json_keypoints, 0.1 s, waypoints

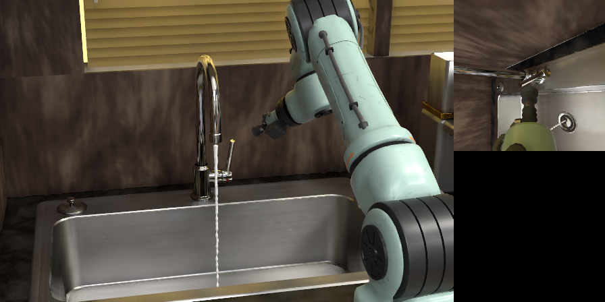R 285 -837 1054, 52 -64 -57, -80 -11 -59, 40. Camera 656 718 1595, -18 -92 -34, -98 19 -1
{"arm": {"points": [222.5, -761.0, 1123.1, 308.4, -833.9, 1072.2, 260.6, -840.7, 1036.6]}}

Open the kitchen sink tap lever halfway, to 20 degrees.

{"arm": {"points": [203.3, -726.2, 1143.3, 290.1, -798.4, 1092.7, 242.6, -805.5, 1056.8]}}
